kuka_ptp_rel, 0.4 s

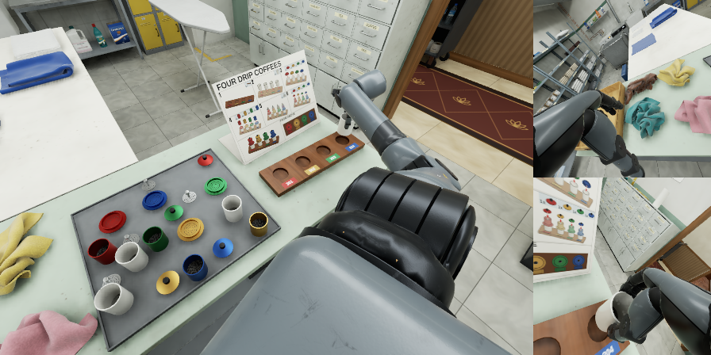R joints -15 55 31 72 34 -60 38, 309 -827 114, 1 1 -100, 36 -93 -1, 49, tips 17 12 124, 26 77 125, 6 77 125, -13 42 57. L joints -13 64 40 131 67 -94 28, 430 465 364, 0 0 -100, -98 -19 0, 96, tips 17 13 122, 29 -106 123, 6 -107 125, -18 -107 121. Torso joints 770. Base. Head -52 50. Camera 98 -61 659, 39 -50 -77, -79 -62 0

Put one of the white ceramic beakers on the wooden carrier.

R: PTP_REL {A1 0.51, A2 -0.29, A3 -0.66, A4 -0.92, A5 -0.32, A6 0.84, A7 0.00}
R: GRIP(34.6)
